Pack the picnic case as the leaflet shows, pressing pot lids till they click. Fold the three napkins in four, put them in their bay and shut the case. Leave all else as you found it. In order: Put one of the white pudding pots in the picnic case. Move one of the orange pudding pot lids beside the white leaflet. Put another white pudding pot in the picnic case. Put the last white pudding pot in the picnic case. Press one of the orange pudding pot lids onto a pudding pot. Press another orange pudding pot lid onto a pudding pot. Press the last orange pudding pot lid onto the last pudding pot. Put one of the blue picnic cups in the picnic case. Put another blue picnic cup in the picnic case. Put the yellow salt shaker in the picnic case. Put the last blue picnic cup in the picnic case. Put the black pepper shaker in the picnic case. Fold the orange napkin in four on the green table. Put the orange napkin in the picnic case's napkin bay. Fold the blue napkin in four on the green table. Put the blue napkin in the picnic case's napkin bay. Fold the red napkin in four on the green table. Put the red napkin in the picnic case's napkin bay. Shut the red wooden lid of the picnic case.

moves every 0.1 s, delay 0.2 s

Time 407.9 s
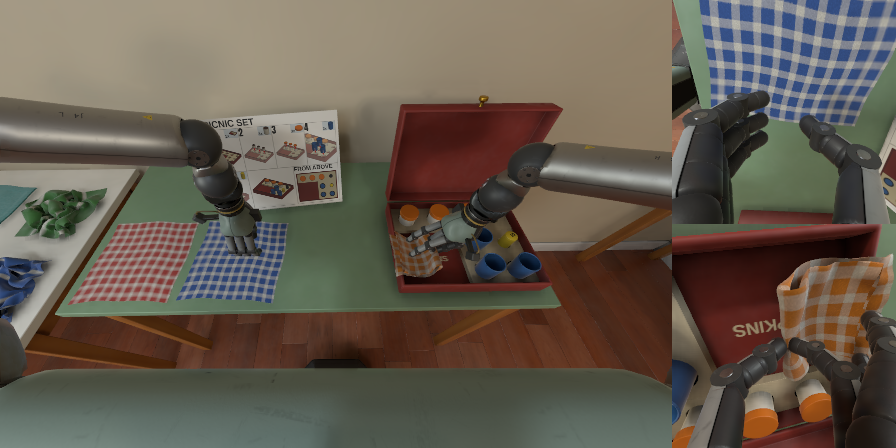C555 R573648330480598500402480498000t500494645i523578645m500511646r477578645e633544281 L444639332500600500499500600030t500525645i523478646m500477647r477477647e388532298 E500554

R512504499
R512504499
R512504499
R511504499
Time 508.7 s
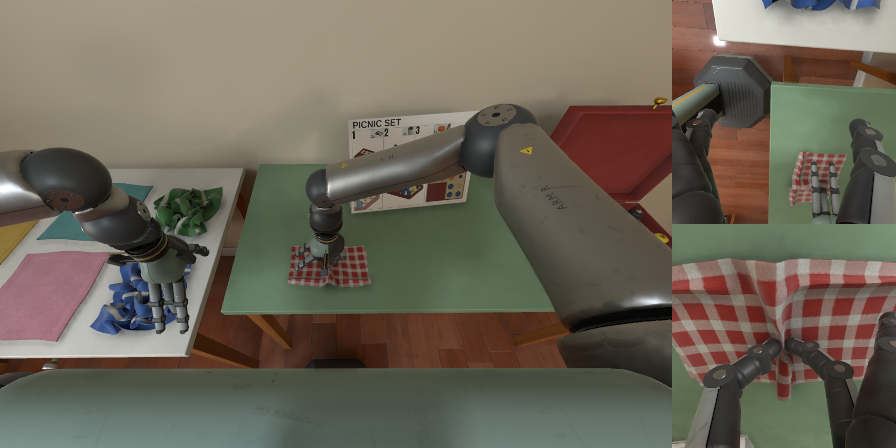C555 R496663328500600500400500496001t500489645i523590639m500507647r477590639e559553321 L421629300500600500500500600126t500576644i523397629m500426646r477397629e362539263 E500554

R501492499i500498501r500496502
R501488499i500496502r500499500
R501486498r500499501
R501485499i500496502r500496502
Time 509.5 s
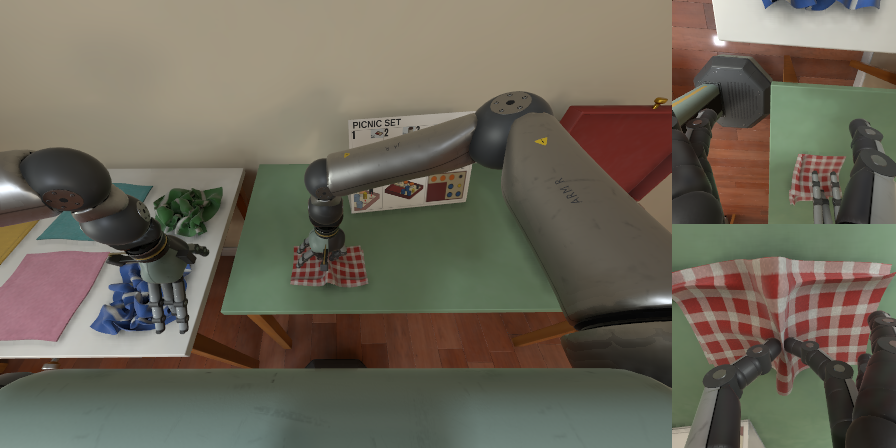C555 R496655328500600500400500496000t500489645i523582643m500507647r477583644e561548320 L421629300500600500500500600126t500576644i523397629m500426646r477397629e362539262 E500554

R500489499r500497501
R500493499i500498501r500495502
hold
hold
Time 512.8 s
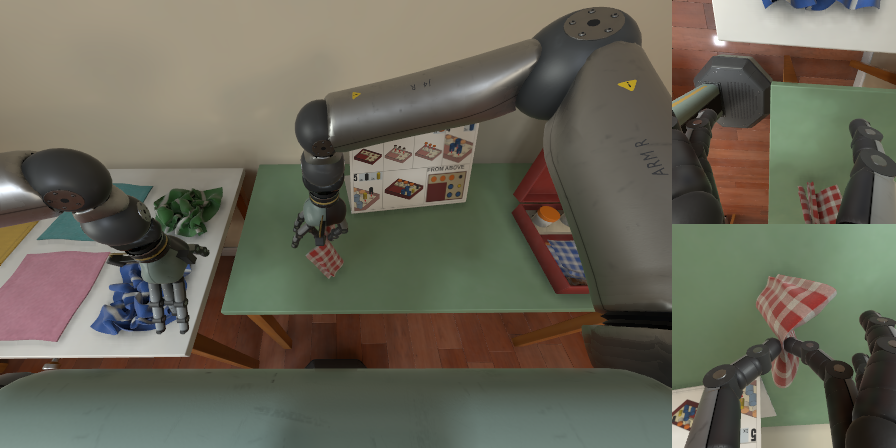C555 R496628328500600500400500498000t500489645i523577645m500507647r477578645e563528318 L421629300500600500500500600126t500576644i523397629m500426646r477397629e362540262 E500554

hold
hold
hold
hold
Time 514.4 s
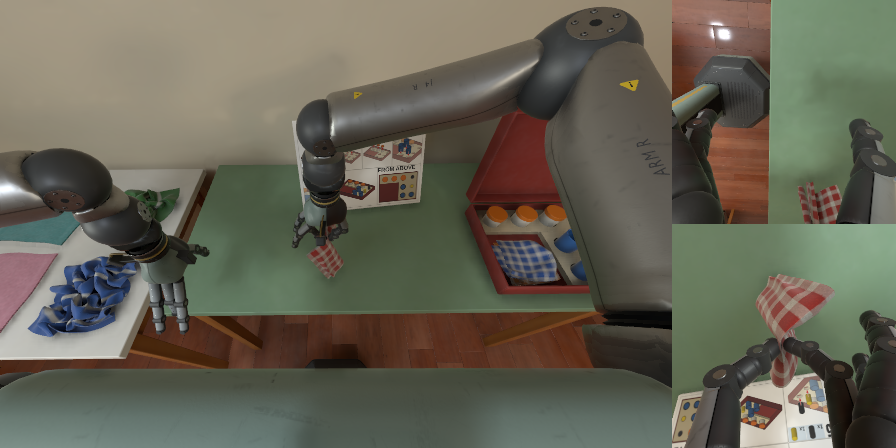C555 R495628327500600500400500498000t500489645i523577645m500507647r477578645e563528318 L421629300500600500500500600126t500576644i523397629m500426646r477397629e362540262 E500554

B500479500
B500491500
hold
R497499499
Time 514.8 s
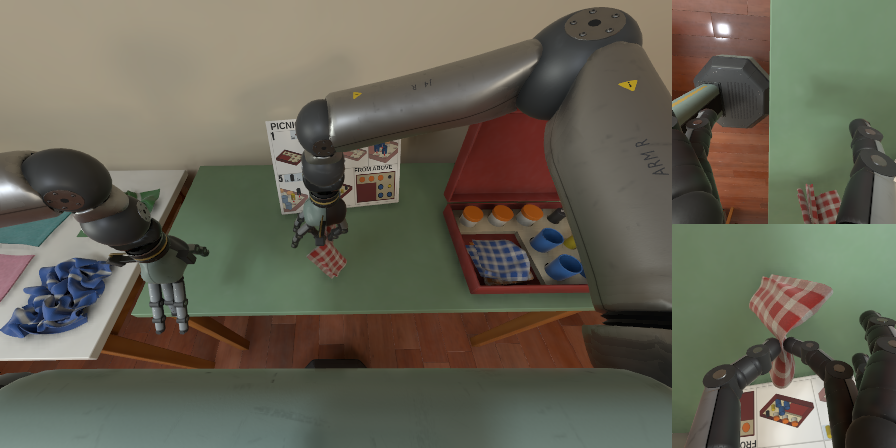C555 R495628327499600500400499498000t500489645i523577645m500507647r477578645e562528317 L420629300499600500500500600126t500576644i523397629m500426646r477397629e360540262 E500554

hold
hold
hold
R502499499
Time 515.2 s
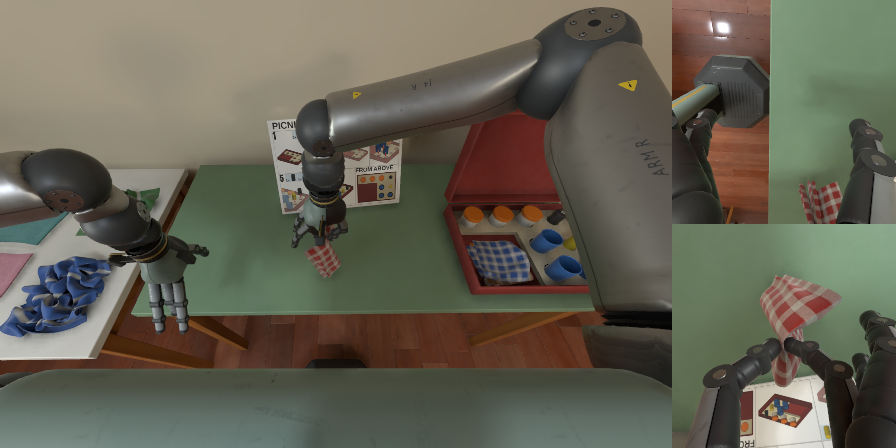C555 R496628328500600500400500498000t500489645i523577645m500507647r477578645e565528318 L421630300500600500500500600126t500576644i523397629m500426646r477397629e363540263 E500554

hold
hold
hold
hold
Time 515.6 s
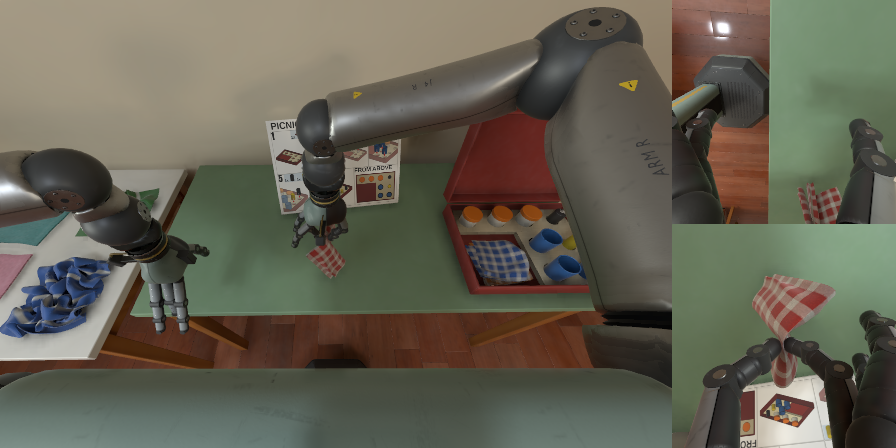C555 R496628328500600500400500498000t500489645i523577645m500507647r477578645e563528318 L421629300500600500500500600126t500576644i523397629m500426646r477397629e362540262 E500554

hold
hold
hold
hold
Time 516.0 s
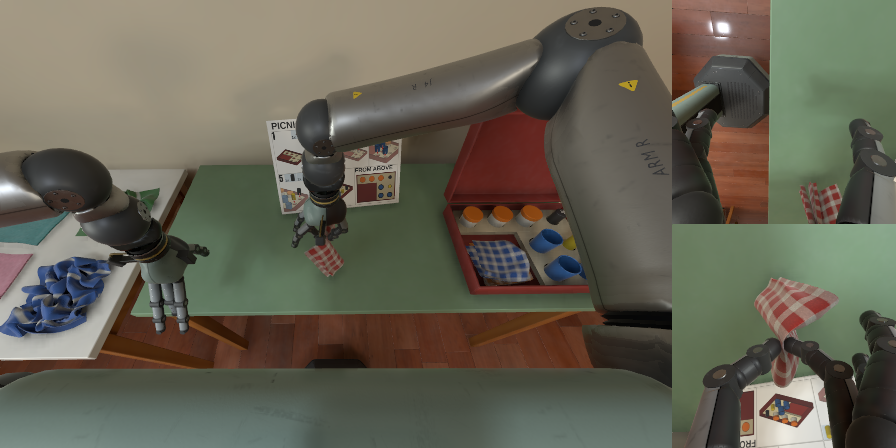C555 R496628328500600500400500498000t500489645i523577645m500507647r477578645e564528318 L421629300500600500500500600126t500576644i523397629m500426646r477397629e362540263 E500554

hold
hold
hold
hold
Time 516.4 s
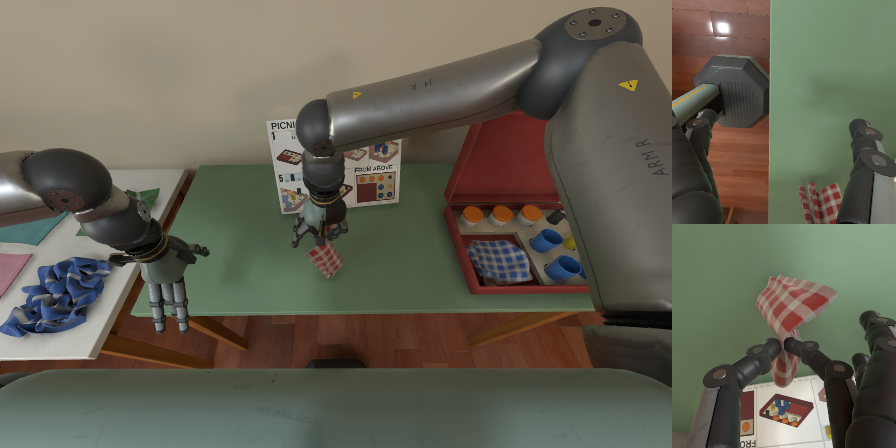C555 R496628328500600500400500498000t500489645i523577645m500507647r477578645e564528318 L421629300500600500500500600126t500576644i523397629m500426646r477397629e362540262 E500554

hold
hold
hold
hold
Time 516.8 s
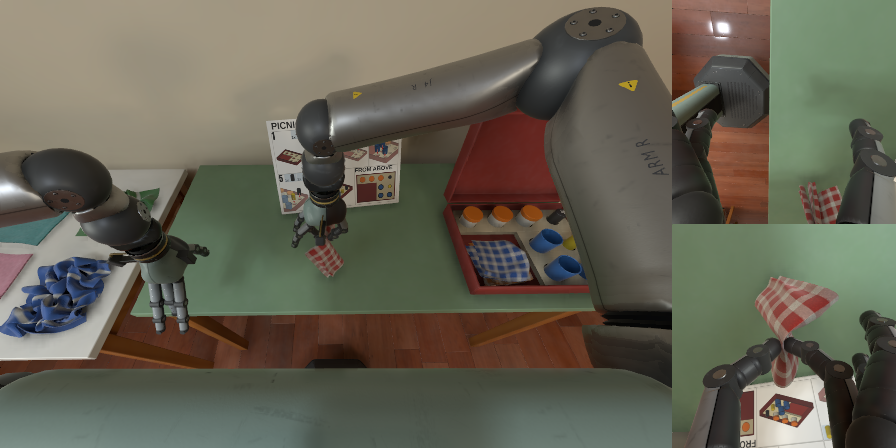C555 R496628328500600500400500498000t500489645i523577645m500507647r477578645e564528318 L421629300500600500500500600126t500576644i523397629m500426646r477397629e362540262 E500554

hold
hold
hold
hold
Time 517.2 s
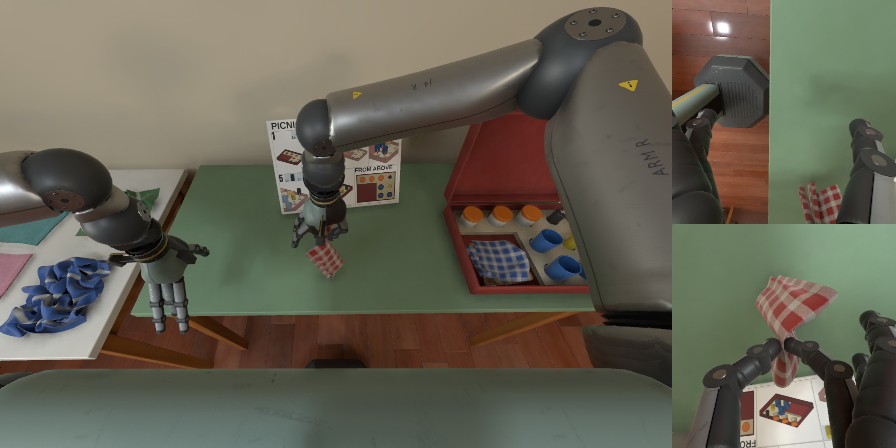C555 R496628328500600500400500498000t500489645i523577645m500507647r477578645e564528318 L421629300500600500500500600126t500576644i523397629m500426646r477397629e362540262 E500554

hold
hold
hold
R507501499500498500500
R513503499500497500500
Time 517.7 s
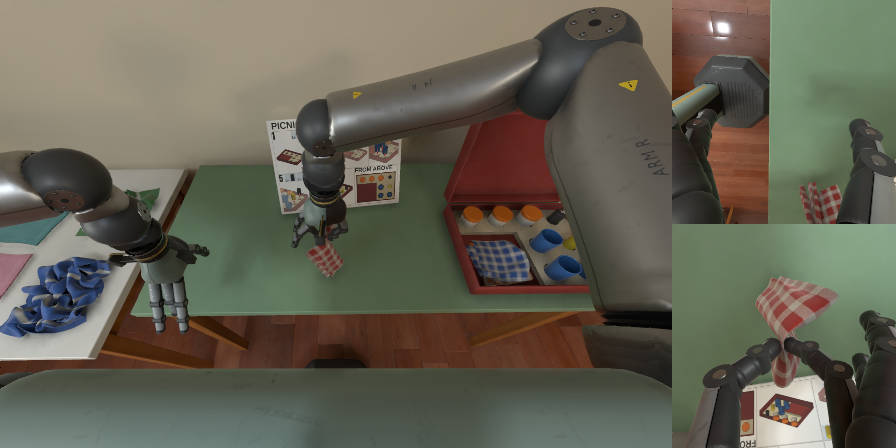C555 R496628328500600500400500498000t500489645i523577645m500507647r477578645e564528318 L421629300500600500500500600126t500576644i523397629m500426646r477397629e362540262 E500554

R517505499500496500500
R519505499500495500500
R519505498500495500500
R520505499500496500500
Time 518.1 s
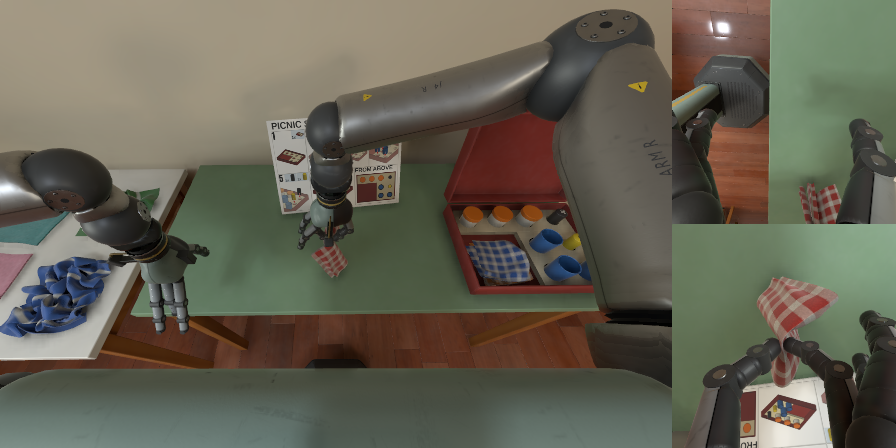C555 R501630328500600500400500493000t500489645i523577645m500507647r477578645e569529317 L421629300500600500500500600126t500576644i523397629m500426646r477397629e362540262 E500554

R520506499500496500500
R519506499500496500500
R518505499501496500500
R519505500501497500500
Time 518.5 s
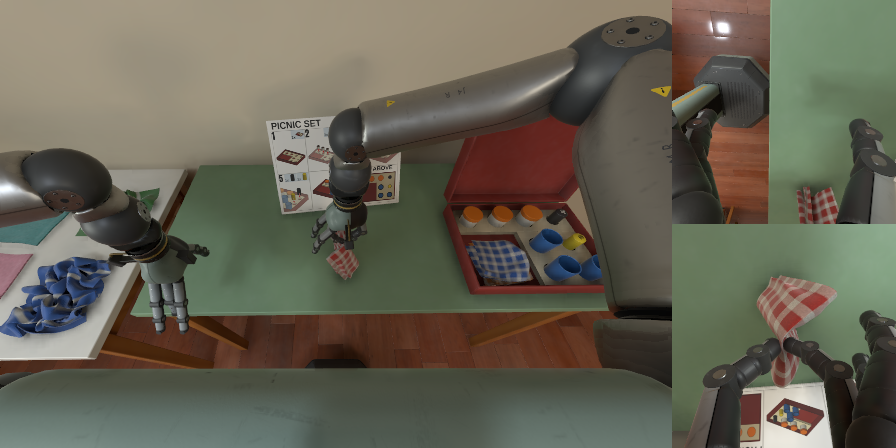C555 R509633328500600500401500486000t500489645i523577645m500507647r477578645e577530317 L421629300500600500500500600126t500576644i523397629m500426646r477397629e362540262 E500554

R519506499500498500500e514500497
R519506499500498500500
R519506499500498500500
R519507499
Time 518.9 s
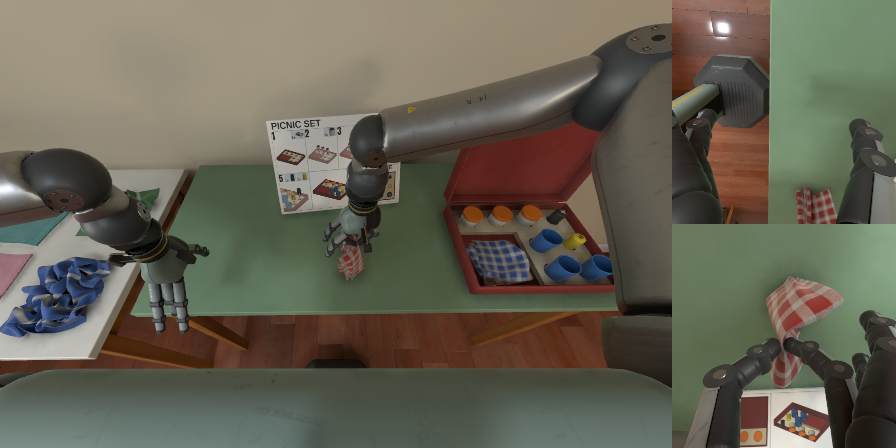C555 R517636328500600500402500482000t500489645i523577645m500507647r477578645e583531315 L421630300500600500500500600126t500576644i523397629m500426646r477397629e362540262 E500554

R519507499500499500500
R520507499
R519506499
R519506499
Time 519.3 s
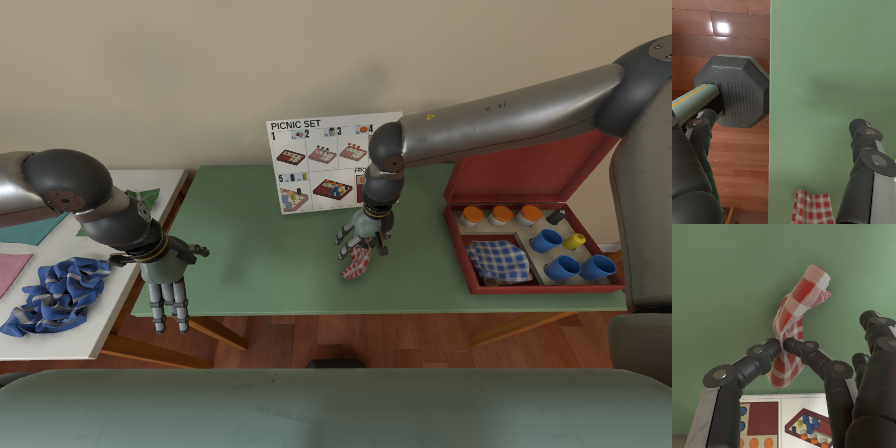C555 R525639328500600500402500480000t500489645i523577645m500507647r477578645e590533313 L421630300500600500500500600126t500576644i523397629m500426646r477397629e362540262 E500554

R519506499500501500500
R519506499
R520505499500502500500e512501494
R520505499500502500500
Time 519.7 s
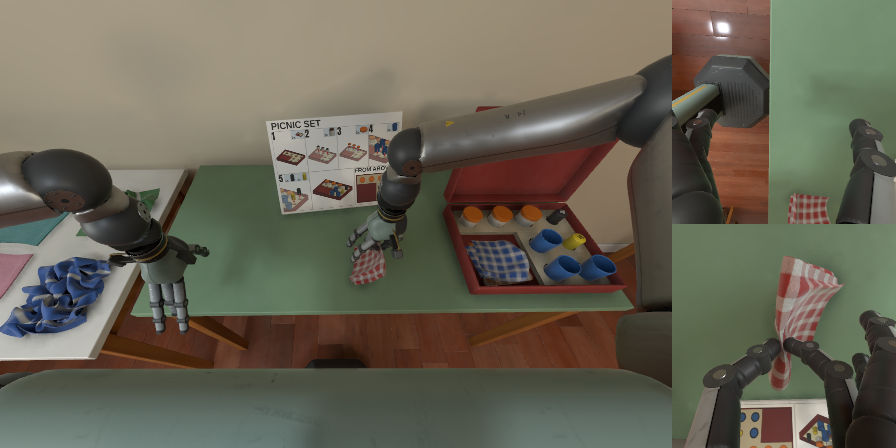C555 R533642328500600500402500481000t500489645i523577645m500507647r477578645e597535311 L421630300500600500500500600126t500576644i523397629m500426646r477397629e362540262 E500554

R519505499500502500500
R519505499500503500500
R520505500501503500500
R520505500501503500500
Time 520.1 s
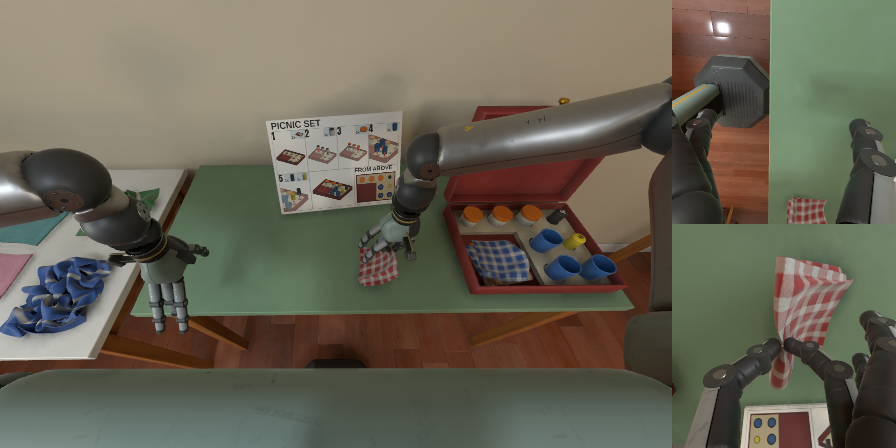C555 R541644328500600500401499484000t500489645i523577645m500507647r477578645e603535308 L421629300500600500500500600126t500576644i523397629m500426646r477397629e362540262 E500554

R520504499500503500500
R520504499500503500500
R520503499500503500500
R520502499500502499500e511499492
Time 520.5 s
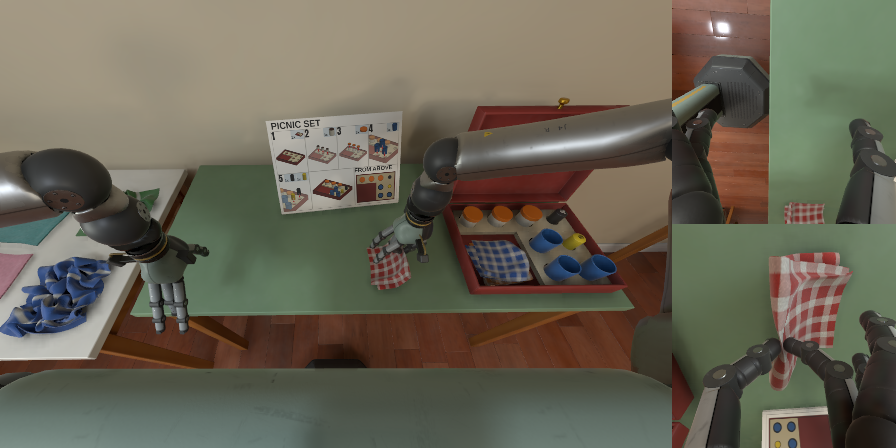C555 R549646328499600500401499488000t500489645i523577645m500507647r477578645e610537304 L421629300500600500500500600126t500576644i523397629m500426646r477397629e362540262 E500554

R519502500500502499500
R519502499500503500500e514506490
R520501499e518511487
R520501499500502500500
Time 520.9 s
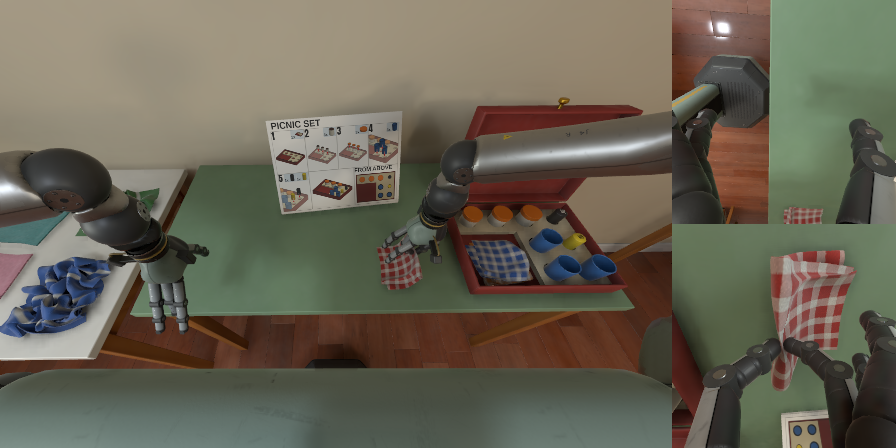C555 R558648328500600500400500492000t500489645i523577645m500507647r477578645e616538300 L421629300500600500500500600126t500576644i523397629m500426646r477397629e362540262 E500554

R520501499500503500500
R519501499
R517501499500502500500
R513500499
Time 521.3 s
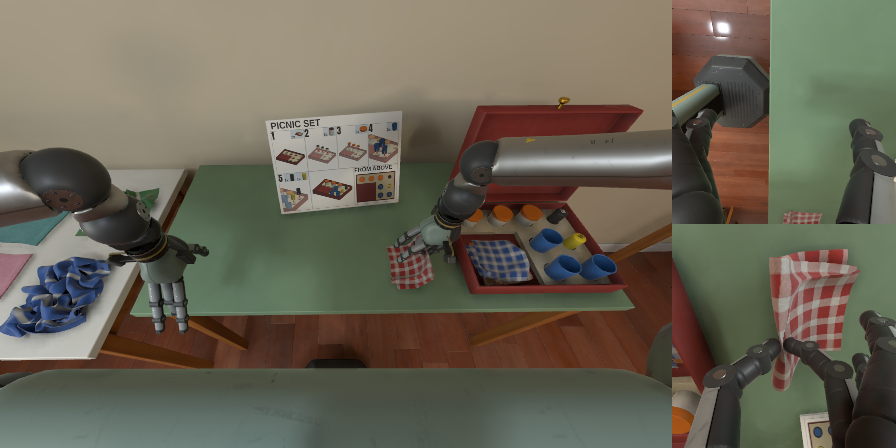C555 R566648328499600500400499496000t500489645i523577645m500507647r477578645e622540294 L421629300500600500500500600126t500576644i523397629m500426646r477397629e362540262 E500554

R507500499500501499500
hold
hold
hold
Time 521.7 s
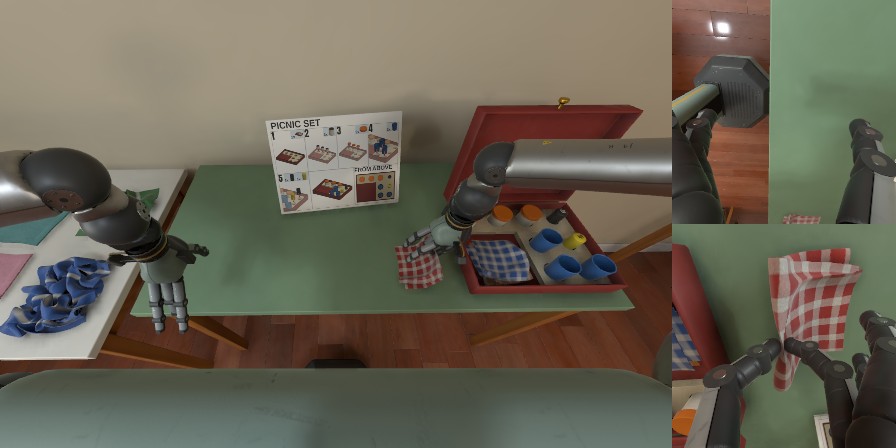C555 R571649328500600500400500498000t500489645i523577645m500507647r477578645e624541292 L421629300500600500500500600126t500576644i523397629m500426646r477397629e362540262 E500554

hold
hold
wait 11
R506496500501500501500
R511494500501500502500
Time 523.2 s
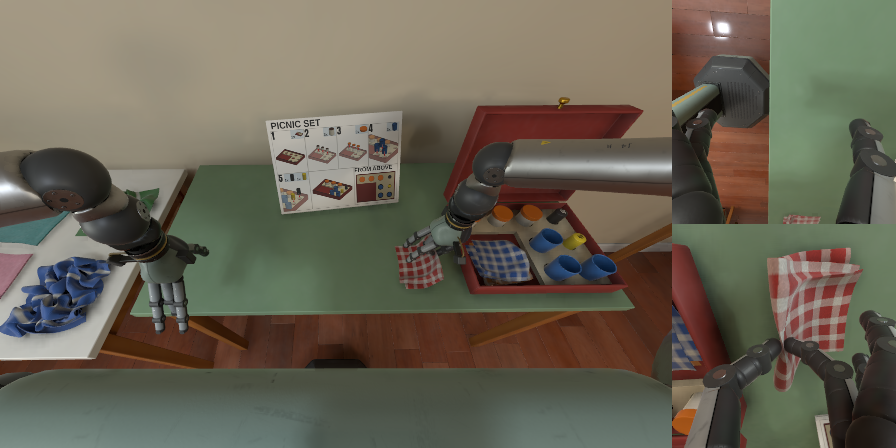C555 R571649328500600500400500498000t500489645i523577645m500507647r477578645e624541292 L421629300500600500500500600126t500576644i523397629m500426646r477397629e362540262 E500554

R514493500500500502500
R514493501500500502500
R515492501500500502500
R515492501500500502500
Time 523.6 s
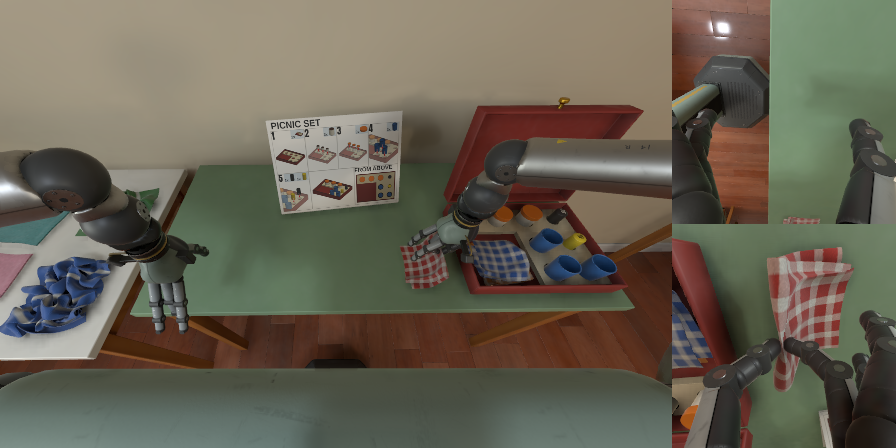C555 R575647329497600500400497498000t500489645i523577645m500507647r477578645e629540287 L421629300500600500500500600126t500576644i523397629m500426646r477397629e362540262 E500554

R515493501
R515494501500500501500
R515494501500500502500
R515494501500500502500e506497490
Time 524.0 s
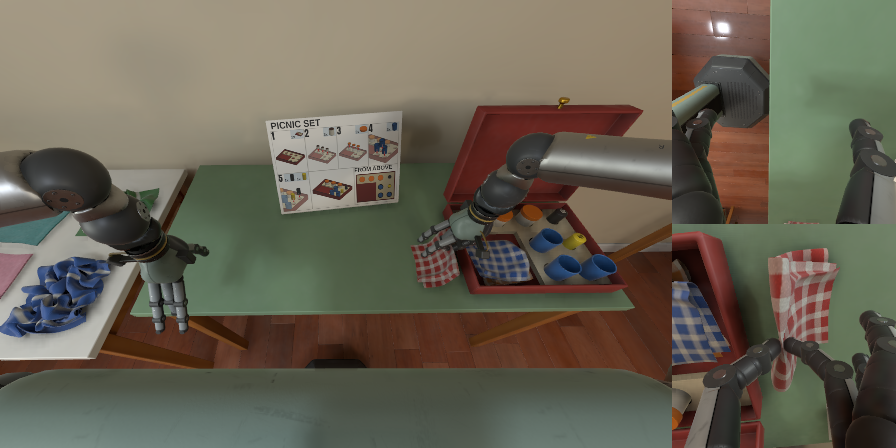C555 R582644330495600500400495498000t500489645i523577645m500507647r477578645e633540282 L421629300500600500500500600126t500576644i523397629m500426646r477397629e362540262 E500554

R516495501500500502500
R516497501500501502500
R516497501500501502500
R516498501500501502500
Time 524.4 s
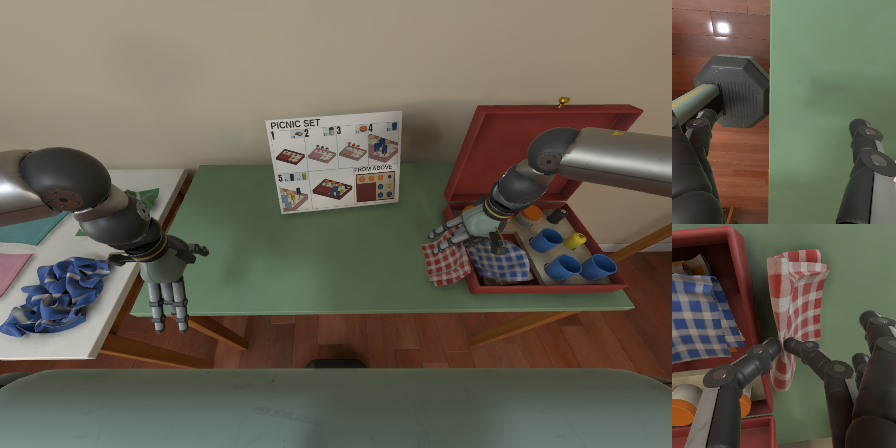C555 R588641331491600500400491498000t500489645i523577645m500507647r477578645e636540276 L421629300500600500500500600126t500576644i523397629m500426646r477397629e362540262 E500554

R516499501500500502500
R516500500500500502500
R515500500500500502500
R516500500500501502500
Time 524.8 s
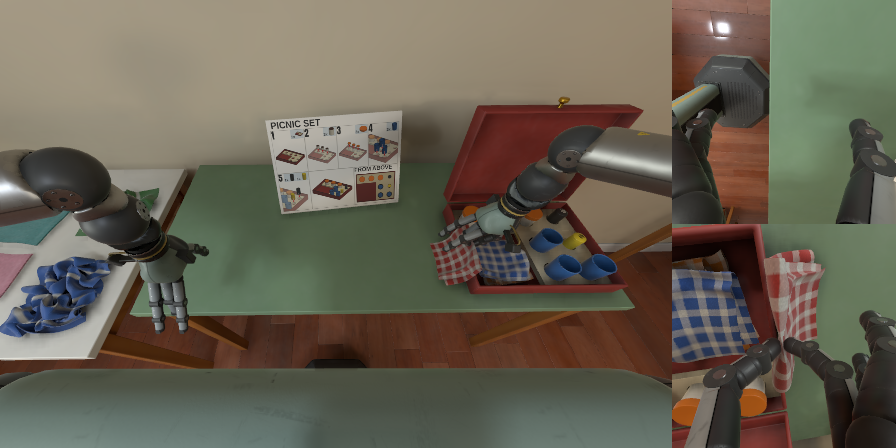C555 R595641332488599500401488499000t500489645i523577645m500507647r477578645e638541272 L421629300500600500500500600126t500576644i523397629m500426646r477397629e362540262 E500554

R516501500
R516502500500500501500
R515502499500500502500
R516502499
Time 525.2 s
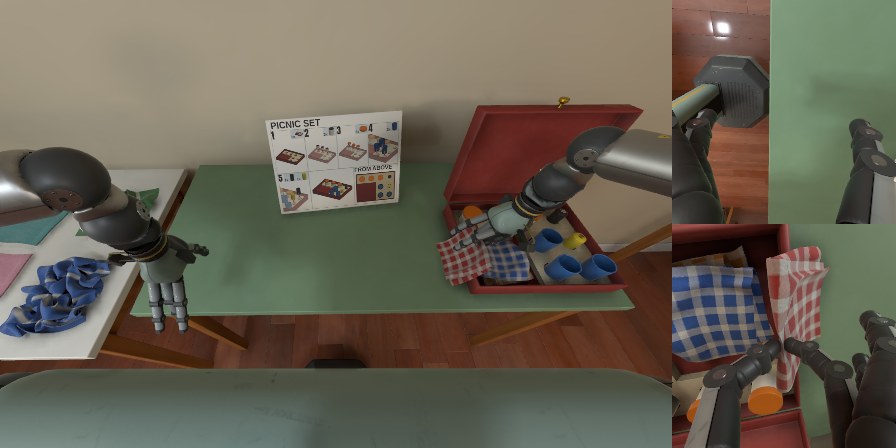C555 R602642333485599500401485499000t500489645i523577645m500507647r477578645e640543269 L421629300500600500500500600126t500576644i523397629m500426646r477397629e361540263 E500554

R516502499500500501500
R515503499500500501500
R515503499500500501500
R515503499501500501500
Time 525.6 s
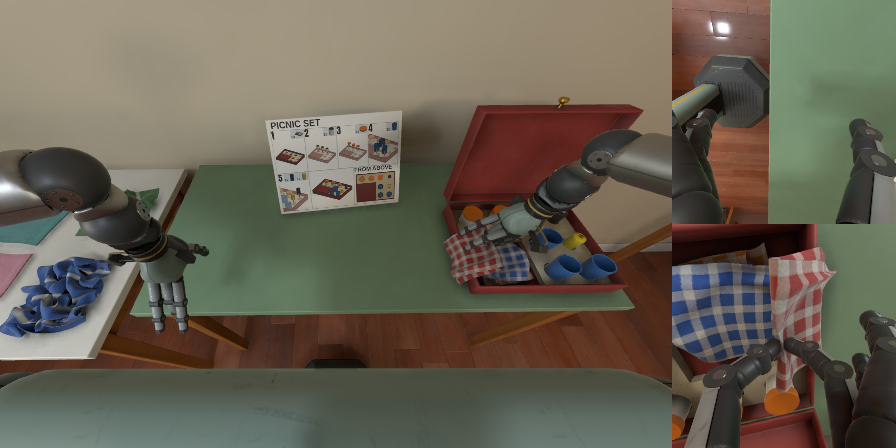C555 R609643333483598500402483499000t500489645i523577645m500507647r477578645e641544267 L421629300500600500500500600126t500576644i523397629m500426646r477397629e361540263 E500554

R513502499501500501500
R511501499500500501500
R506500499
R502500499
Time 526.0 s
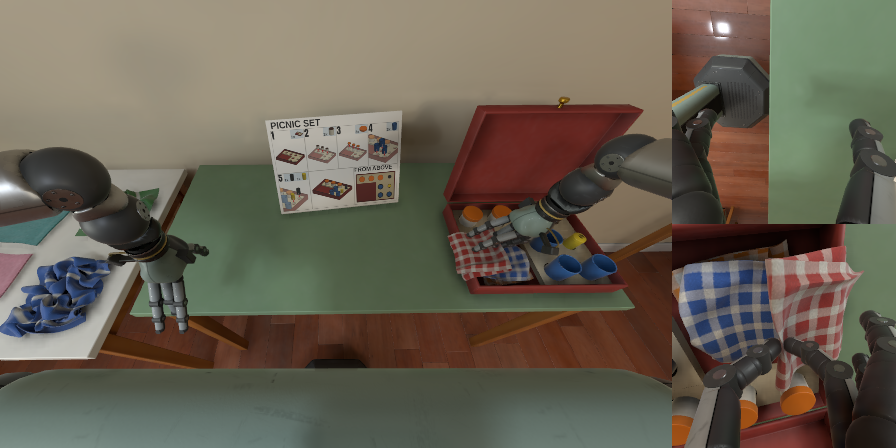C555 R615644333481598501402481499000t500489645i523577645m500507647r477578645e642545265 L421629300500600500500500600126t500576644i523397629m500426646r477397629e361540263 E500554

hold
hold
hold
hold
R499499499
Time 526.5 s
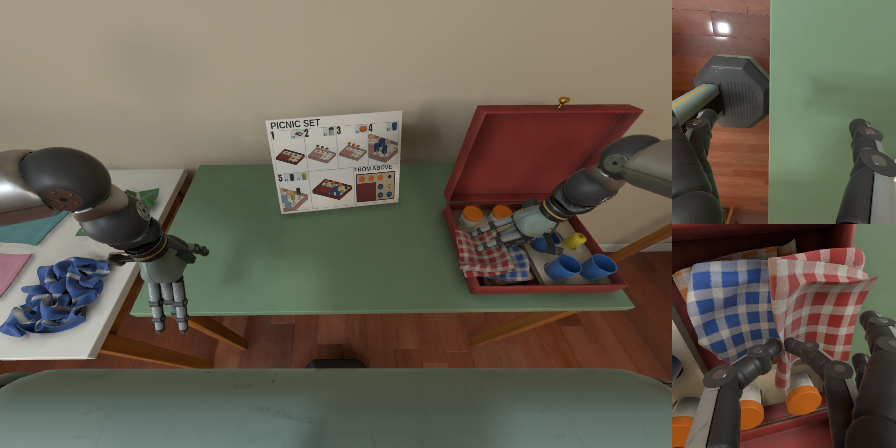C555 R616645333481598500402481499000t500489645i523577645m500507647r477578645e642545265 L421629300500600500500500600126t500576644i523397629m500426646r477397629e361540263 E500554

R498499500
hold
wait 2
R504501498500500501500
R509504498
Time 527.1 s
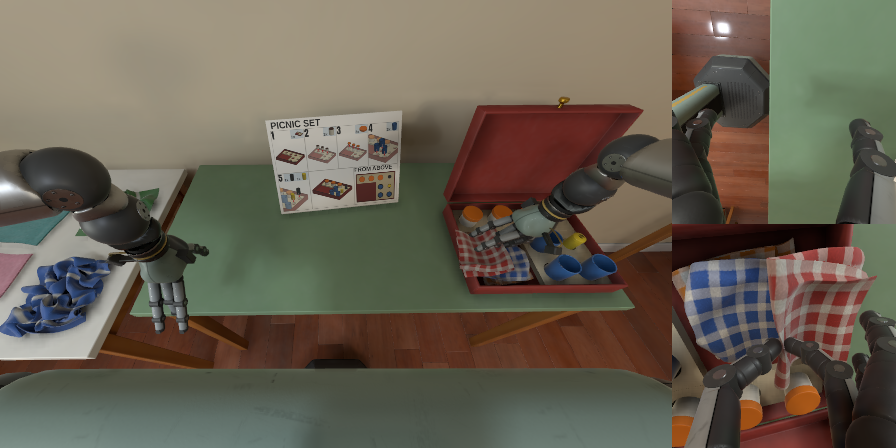C555 R616645333481598500402481499000t500489645i523577645m500507647r477578645e641545265 L421629300500600500500500600126t500576644i523397629m500426646r477397629e362540263 E500554

R510506499
R510506499
R510505499e499506502
R511505499e500507501
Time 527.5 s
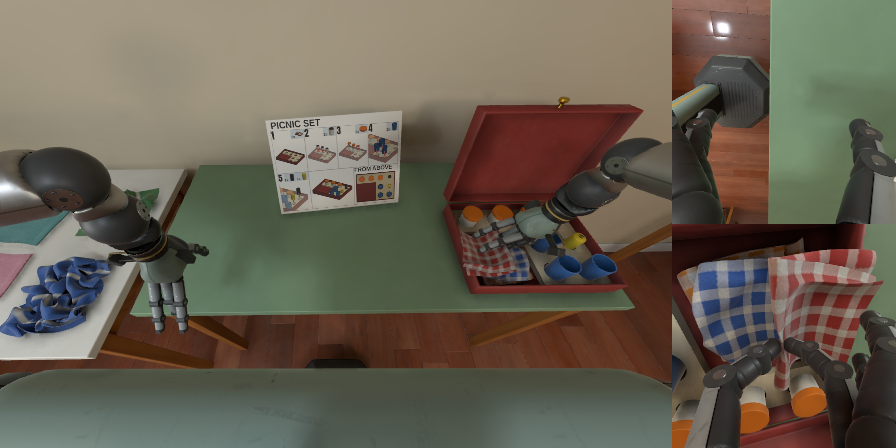C555 R619647333480598500402480499000t500489645i523577645m500507647r477578645e641546265 L421629300500600500500500600126t500576644i523397629m500426646r477397629e361540263 E500554

R510505498500500501500
R510505499
R511505499
R510505499
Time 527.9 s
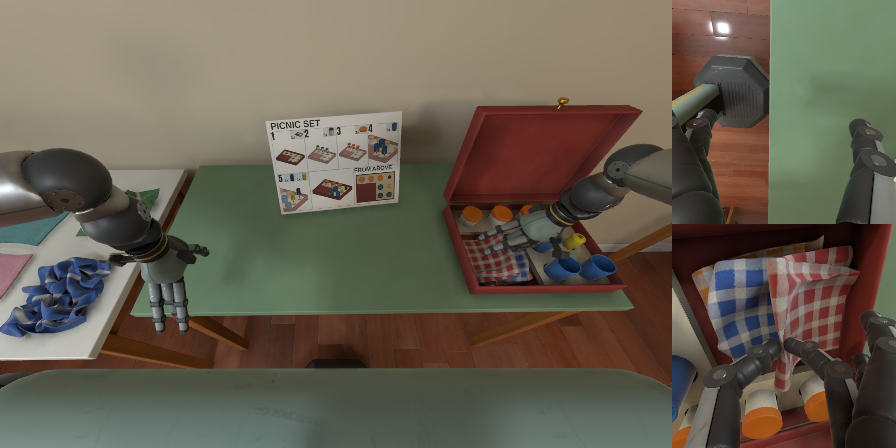C555 R624650333479598500402479499000t500489645i523577645m500507647r477578645e642549265 L421629300500600500500500600126t500576644i523397629m500426646r477397629e361540263 E500554

R510505499
R510505499
R510505499500500499500
R510506499
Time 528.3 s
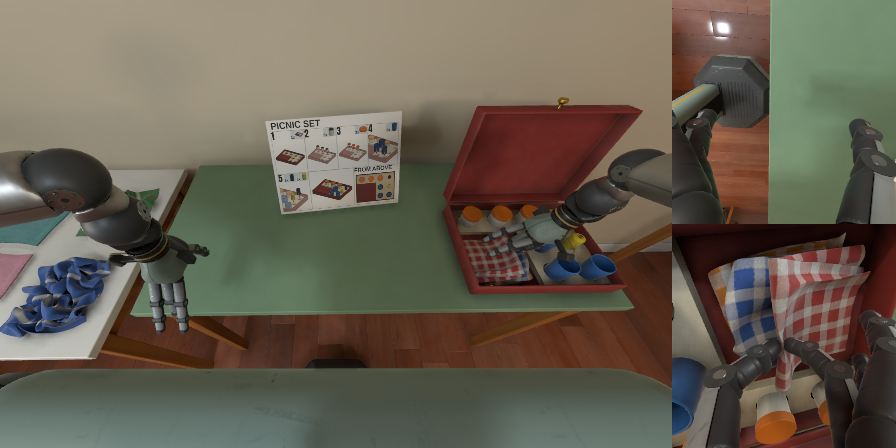C555 R629653333478598500402478499000t500489645i523577645m500507647r477578645e641549266 L421629300500600500500500600126t500576644i523397629m500426646r477397629e361540263 E500554

R510506499500500499500
R510505499501500498500
R508505499501500498500
R507505498500501498500
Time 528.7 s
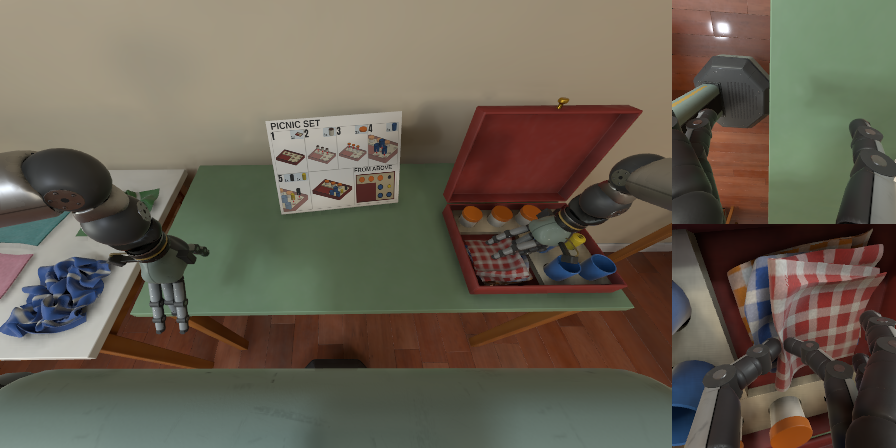C555 R633656333480598500402480499000t500489645i523577645m500507647r477578645e641550267 L421629300500600500500500600126t500576644i523397629m500426646r477397629e361540263 E500554

R504503499
hold
hold
hold
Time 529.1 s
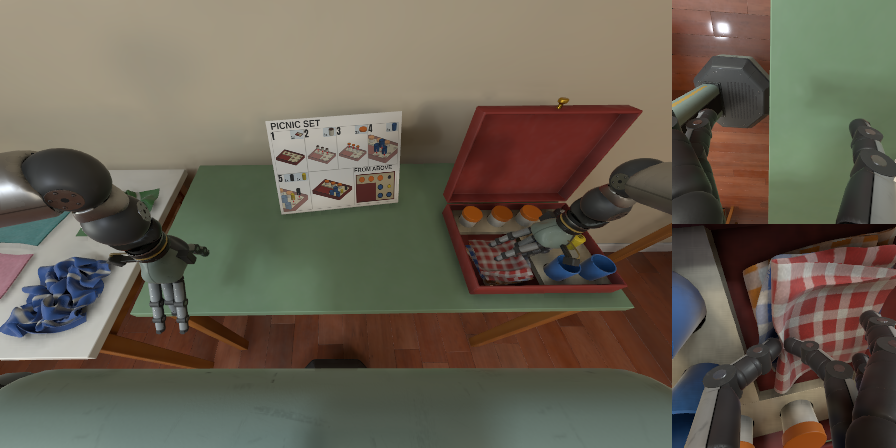C555 R636658333482598500402482500000t500489645i523577645m500507647r477578645e641551267 L421629300500600500500500600126t500576644i523397629m500426646r477397629e361540263 E500554

R500498499t500507497i500503499m500489494r500502499
R501498499500500499500t500500499i500511494m500499498r500511495
R501498499500500498500t500492500i500516491m500510499r500516491
R501499499t500489500i500518489m500514500r500518489
R501499499500500498500t500488500i500516489m500514500r500513491
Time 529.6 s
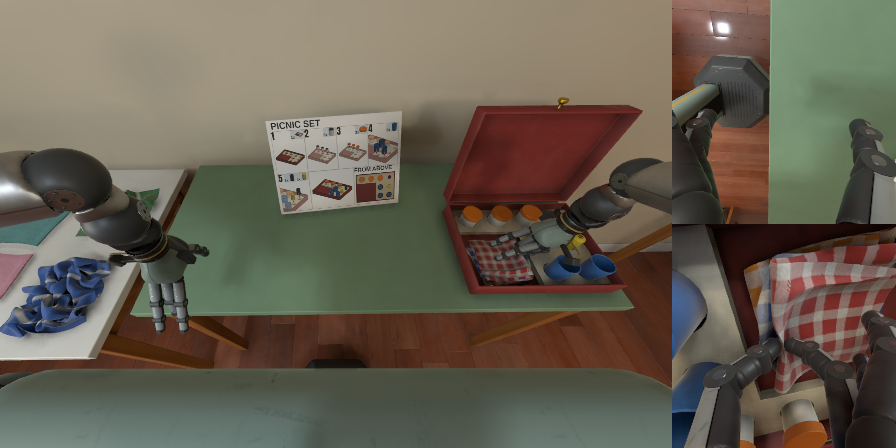C555 R636658333483599500401483500001t500488645i523583642m500508647r477584642e641551267 L421629300500600500500500600126t500576644i523397629m500426646r477397629e361540263 E500554

Rt500493500m500508500r500511492
R500498498500500499500i500506495m500503500
R501498498500500499500
R501498499500500498500r500502498
